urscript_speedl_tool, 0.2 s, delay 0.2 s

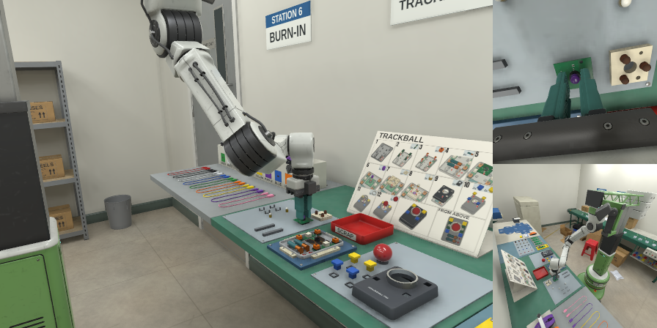R 161 410 1068, 0 100 0, 87 0 50, 18. Base. Camera 440, -1 22 98, 100 5 0

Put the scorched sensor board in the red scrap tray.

speedl(in_tool([-0.087, -0.044, -0.086, 0.00, 0.00, 0.00]), a=5)
rq_move(101)
set_base([0.000, 0.000, 0.00])
